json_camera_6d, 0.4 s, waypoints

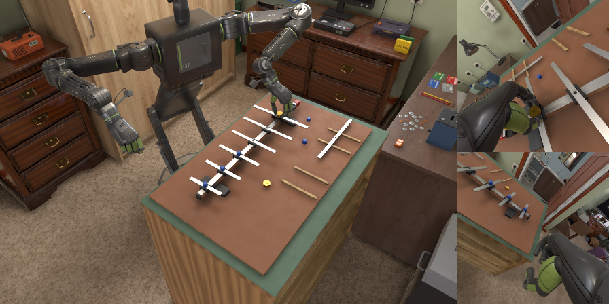R -345 -6 1326, 2 71 70, 75 45 -48, 15, tips 18 26 107, 17 68 107, 6 43 74, -10 40 66, -21 39 60. L 223 -169 1571, 3 72 70, -83 -37 41, 19, tips 16 -29 124, 24 -63 126, 6 -65 125, -10 -41 62, -21 -39 56. Base. Camera 1926, -3 -72 -70
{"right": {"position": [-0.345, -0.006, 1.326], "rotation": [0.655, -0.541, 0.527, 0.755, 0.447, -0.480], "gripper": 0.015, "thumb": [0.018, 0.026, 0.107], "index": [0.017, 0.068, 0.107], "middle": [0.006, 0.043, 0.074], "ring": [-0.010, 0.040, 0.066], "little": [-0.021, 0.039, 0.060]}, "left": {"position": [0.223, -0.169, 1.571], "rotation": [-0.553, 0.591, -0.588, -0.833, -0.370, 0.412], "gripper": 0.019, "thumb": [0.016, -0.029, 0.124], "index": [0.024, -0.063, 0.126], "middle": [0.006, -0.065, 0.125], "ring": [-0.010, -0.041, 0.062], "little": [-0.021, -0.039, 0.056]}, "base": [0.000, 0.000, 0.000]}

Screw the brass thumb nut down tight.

{"right": {"position": [-0.345, -0.006, 1.326], "rotation": [0.655, -0.541, 0.528, 0.755, 0.447, -0.480], "gripper": 0.015, "thumb": [0.017, 0.025, 0.107], "index": [0.017, 0.068, 0.107], "middle": [0.006, 0.043, 0.074], "ring": [-0.010, 0.040, 0.065], "little": [-0.021, 0.039, 0.060]}, "left": {"position": [0.224, -0.171, 1.572], "rotation": [-0.973, 0.184, -0.139, -0.228, -0.677, 0.700], "gripper": 0.004, "thumb": [0.016, -0.041, 0.121], "index": [0.023, -0.055, 0.124], "middle": [0.006, -0.060, 0.123], "ring": [-0.010, -0.041, 0.058], "little": [-0.021, -0.040, 0.053]}, "base": [0.000, 0.000, 0.000]}
